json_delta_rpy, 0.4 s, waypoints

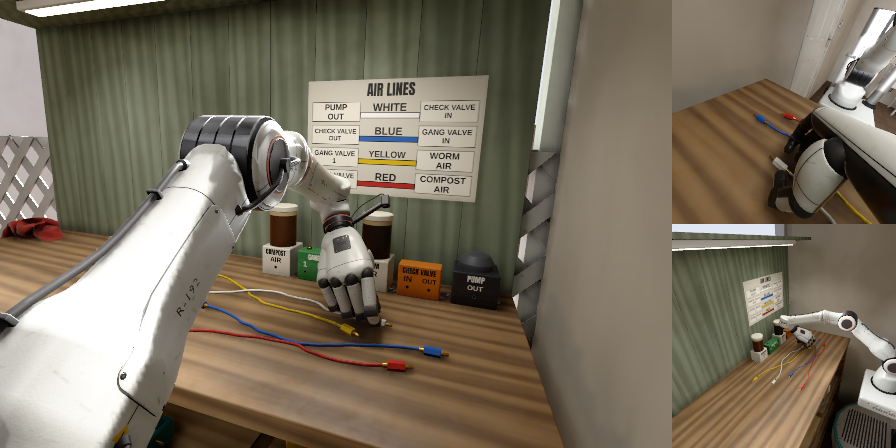R 649 -77 12, 9 -35 -93, -97 -26 0, 18, tips 24 38 155, 24 95 156, 9 62 105, -14 57 94, -30 55 85. Base. Camera 1 -210 329, 93 32 -19, 34 -94 4

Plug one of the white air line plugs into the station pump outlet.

{"arm": {"position": {"x": 1.6, "y": -2.0, "z": -6.3}, "rotation": {"roll": 0.1, "pitch": -0.3, "yaw": 0.2}, "thumb": {"thumb_x": 0.4, "thumb_y": -0.4, "thumb_z": 0.4}, "index": {"index_x": -0.2, "index_y": -0.1, "index_z": -0.1}, "middle": {"middle_x": 0.0, "middle_y": 0.1, "middle_z": 0.2}, "ring": {"ring_x": -0.1, "ring_y": 0.1, "ring_z": 0.0}, "little": {"little_x": 0.4, "little_y": -0.1, "little_z": 0.0}}}
